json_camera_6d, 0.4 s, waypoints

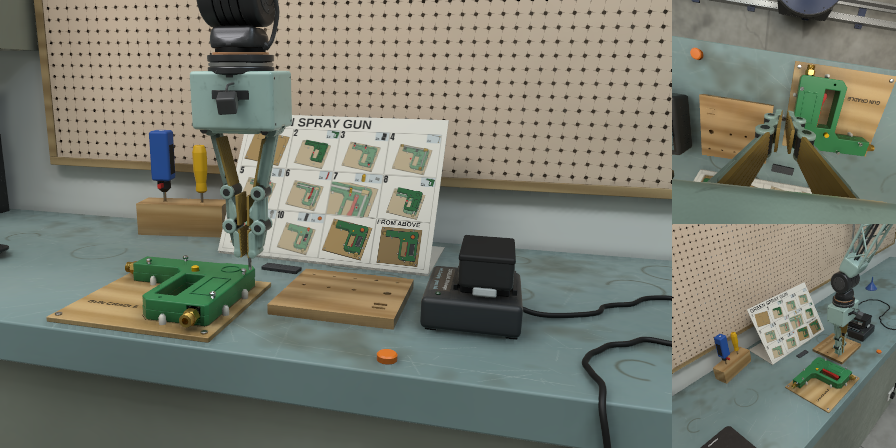R -128 24 893, 0 97 25, -97 -6 25, 8. Camera 349, 1 -97 -24
{"arm": {"position": [-0.128, 0.024, 0.893], "rotation": [-0.256, 0.244, -0.936, -0.967, -0.061, 0.248], "gripper": 0.008}}

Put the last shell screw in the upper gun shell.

{"arm": {"position": [-0.234, 0.030, 0.851], "rotation": [-0.254, 0.231, -0.939, -0.967, -0.072, 0.244], "gripper": 0.000}}
